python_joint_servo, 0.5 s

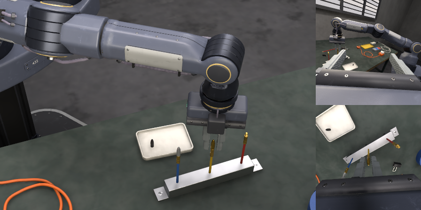R joints -5 81 38 20 123 -90 -99, 689 -88 126, 0 0 -100, 88 48 0, 15. L joints 63 23 37 99 48 90 66, 413 244 358, 14 -99 -7, -98 -15 14, 110. Torso joints 537. Camera 988 -715 944, -40 57 -72, 82 57 0
right.servo_j([-0.095, 1.405, 0.671, 0.354, 2.143, -1.568, -1.736])
right.gripper.move(0.015)
left.servo_j([1.095, 0.396, 0.645, 1.728, 0.842, 1.566, 1.144])
left.gripper.move(0.110)
torso.move(0.537)

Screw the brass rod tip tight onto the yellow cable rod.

right.servo_j([-0.094, 1.419, 0.739, 0.334, 2.075, -1.586, -2.706])
right.gripper.move(0.001)
left.servo_j([1.094, 0.397, 0.644, 1.727, 0.842, 1.566, 1.144])
